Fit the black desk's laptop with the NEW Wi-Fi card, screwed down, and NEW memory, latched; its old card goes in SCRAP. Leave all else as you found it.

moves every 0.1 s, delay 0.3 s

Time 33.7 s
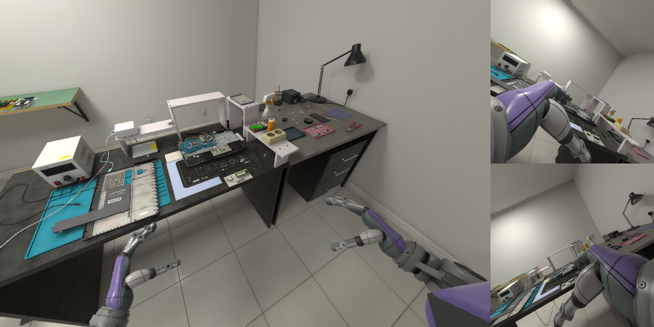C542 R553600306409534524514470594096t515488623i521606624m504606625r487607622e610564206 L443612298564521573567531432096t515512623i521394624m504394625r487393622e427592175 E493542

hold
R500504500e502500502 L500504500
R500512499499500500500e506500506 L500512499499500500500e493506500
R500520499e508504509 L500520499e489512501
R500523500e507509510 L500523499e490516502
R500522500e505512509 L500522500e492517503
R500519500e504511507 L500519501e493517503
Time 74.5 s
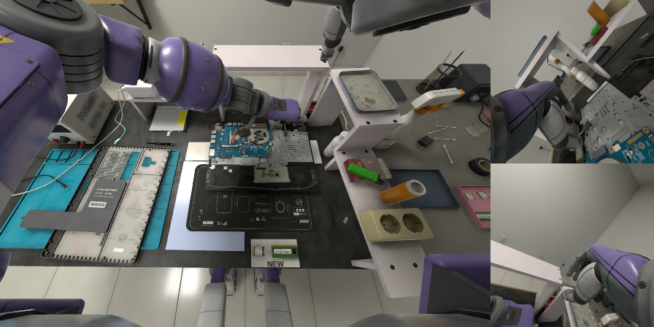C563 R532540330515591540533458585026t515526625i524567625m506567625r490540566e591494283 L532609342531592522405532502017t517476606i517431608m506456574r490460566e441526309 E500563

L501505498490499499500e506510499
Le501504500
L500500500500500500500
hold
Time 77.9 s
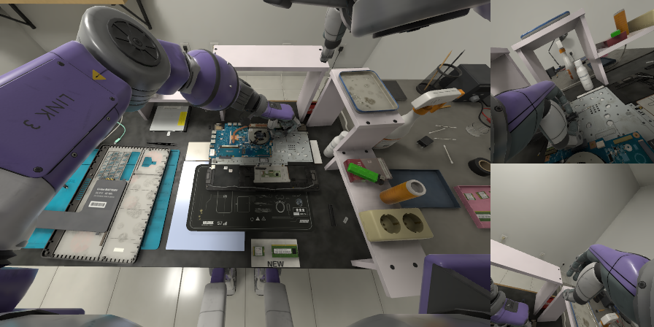C563 R532540330515591539532458585026t515526625i524567625m506567625r490540566e591494283 L533619342533593486406531489009t518472607i518439608m506456574r490460566e455537308 E500563

Lt499495499i500501499
Lt500498498i500503498
Lt502487492i503513491m500500498r500499498
Lt503478485i505522483m500500497r500500497
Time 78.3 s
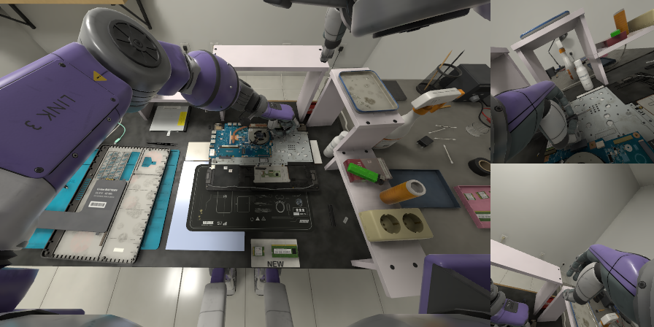C563 R532540330515591539532458585026t515526625i524567625m506567625r490540566e591494283 L533620342533593486406532489003t518468607i519444609m506456574r490460566e455537308 E500563

Lt504474482i506523481m500500497
Lt504475483m500500497r500500497
Lt504474482i506524482m500500497r500500497
L500499499m500500497
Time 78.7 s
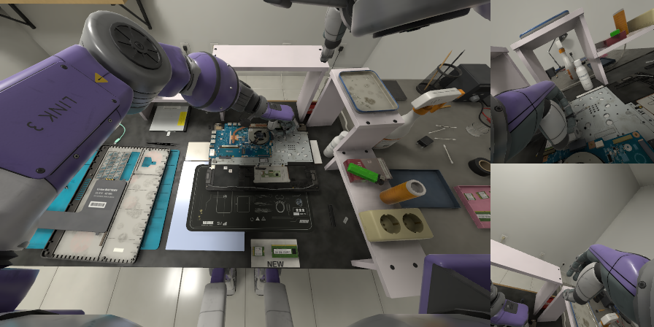C563 R532540330515591539532458585026t515526625i524567625m506567625r490540566e591494283 L533620341534593486406532489000t518465605i519447605m507456571r490460564e455538308 E500563

L500497499i506524481m500500497r500499497
L500495498e495497501
L500492497500498500500i506525479m500500497r500499497e491494502
L499490497501494500500e483491502
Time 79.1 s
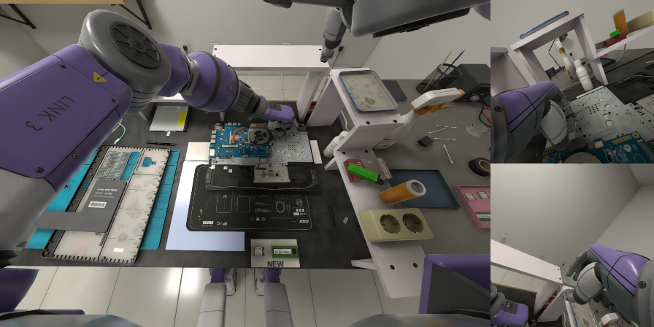C563 R532540330515591539532458585026t515526625i524567625m506567625r490540566e591494283 L533620341534593486406532489000t517463605i519447607m507456568r490460561e454537308 E500563

L498488498502488501500e473490501
L497488499502483501500m500499498r500499498e469495500
L498487500503481500500
L498489500503482500500
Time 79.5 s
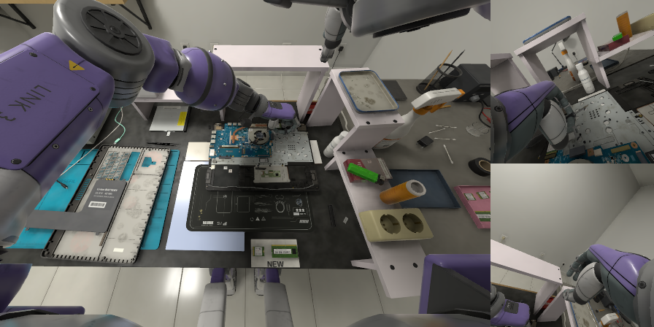C563 R532540330515591539532458585026t515526625i524567625m506567625r490540566e591494283 L533616340534593489407532483000t517463605i519446607m507456565r490459557e450535308 E500563

L498493500502486500500
L498496500501492500500
hold
hold
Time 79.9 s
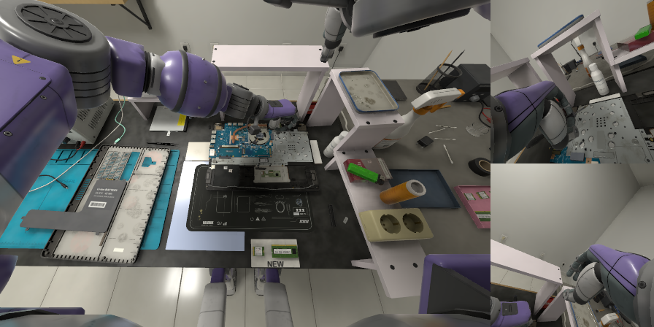C563 R532540330515591539532458585026t515526625i524567625m506567625r490540566e591494283 L532611340535594502414533460000t517463605i519446607m507455563r490458556e437534308 E500563

hold
hold
hold
L499501503500496502500
L497503506500490505500
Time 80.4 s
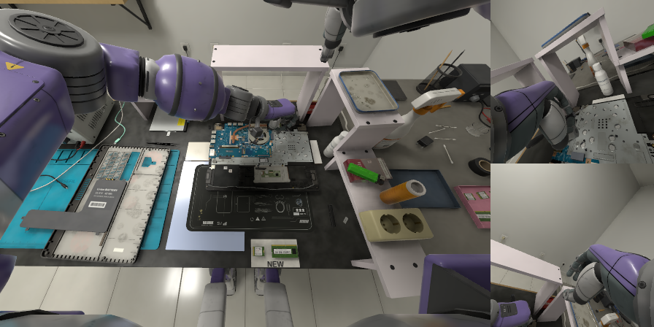C563 R532540330515591539532458585026t515526625i524567625m506567625r490540566e591494283 L531611341535594504416533456000t517463605i519446607m507455563r490458556e434536307 E500563

L496504510500483509500
L494505513499478511500
L493505514499475512500
L493506514500475513500
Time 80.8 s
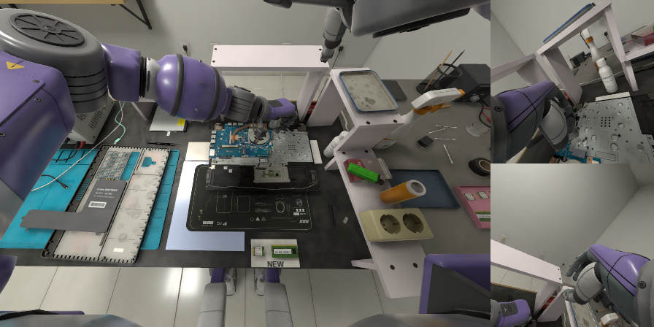C563 R532540330515591539532458585026t515526625i524567625m506567625r490540566e591494283 L530612342529595507420529448000t517463605i519446607m507455563r490458556e434536307 E500563

L493506515500476513500
L493507517500478511500
L493508520500481510500
L492508522499485508500
